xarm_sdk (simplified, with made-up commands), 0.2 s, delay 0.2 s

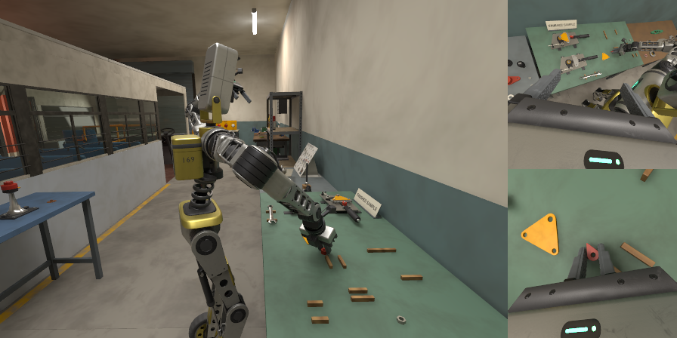R 354 -379 19, 48 23 -85, 44 -90 0, 21. L 257 236 572, 37 -61 -70, -77 -62 14, 110. Base. Camera -139 -1044 495, 32 92 -22, 94 -33 -2
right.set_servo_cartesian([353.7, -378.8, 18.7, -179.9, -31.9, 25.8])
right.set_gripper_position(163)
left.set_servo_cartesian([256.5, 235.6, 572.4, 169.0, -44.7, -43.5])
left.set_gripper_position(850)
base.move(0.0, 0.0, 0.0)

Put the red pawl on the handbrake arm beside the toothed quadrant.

right.set_servo_cartesian([354.2, -378.1, 33.6, -179.9, -31.9, 25.8])
right.set_gripper_position(1)
left.set_servo_cartesian([256.4, 235.7, 572.4, 169.0, -44.8, -43.6])
base.move(-0.1, 0.0, 0.0)
